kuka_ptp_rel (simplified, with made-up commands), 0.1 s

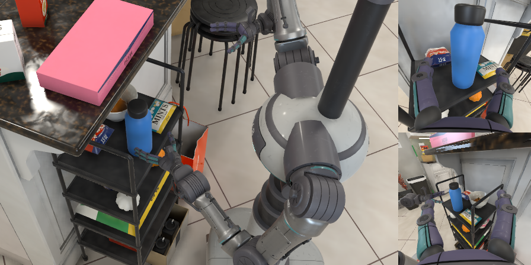R joints 161 36 -82 136 71 -102 -89, 187 -326 929, 90 44 -7, 44 -90 0, 83, tips 0 -50 96, 8 49 97, -8 49 97. L joints 17 12 132 102 -153 -20 84, 355 -86 776, 60 -79 -9, -80 -60 0, 83, tips 0 51 95, 8 -49 97, -8 -50 97. Torso joints 203. Camera 297 669 1812, -4 -61 -79, -100 0 6

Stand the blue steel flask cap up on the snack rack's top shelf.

R: PTP_REL {A1 0.02, A2 -0.11, A3 -0.03, A4 0.02, A5 0.00, A6 -0.04, A7 0.08}
L: PTP_REL {A1 -0.66, A2 1.12, A3 0.58, A4 2.64, A5 -0.52, A6 -2.01, A7 0.94}
L: GRIP(82.8)
L: SET_thumb({thumb_x 0.0, thumb_y -0.2, thumb_z 1.0})
